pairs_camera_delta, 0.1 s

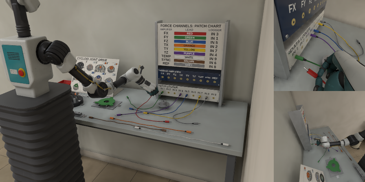R 116 26 1752, 22 71 67, 89 13 -44, 0, tips 17 37 107, 19 52 108, 7 45 64, -10 42 58, -22 42 52. Base. Camera 736, -5 -93 -36

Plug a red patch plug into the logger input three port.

position x=+0 y=+0 z=+1 rotation rx=+0.1 ry=+0.0 rz=+0.0 grip=+1 thumb thumb_x=+0 thumb_y=+5 thumb_z=-3 index index_x=+1 index_y=-5 index_z=-3 middle middle_x=+0 middle_y=+0 middle_z=+0 ring ring_x=+0 ring_y=+0 ring_z=+0 little little_x=+0 little_y=+0 little_z=+0 | base forward=-1 left=-42 turn_left=+0.0
